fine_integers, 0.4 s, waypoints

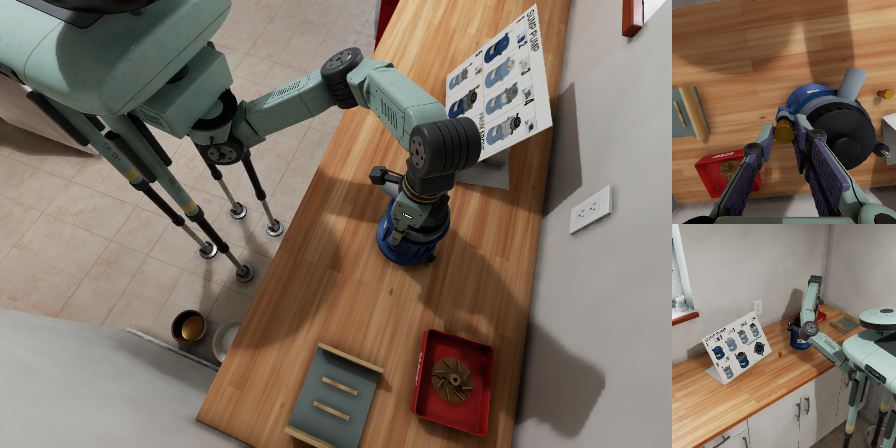R 733 -58 220, 0 0 -100, 2 100 0, 25. Base. Camera 725 -351 798, -17 37 -91, 89 46 2
73265,-5778,21997,-269,-31367,56,2544,0,0,0

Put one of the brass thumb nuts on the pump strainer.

73319,-5694,22097,-5306,-30911,43,4044,15,-11,-3
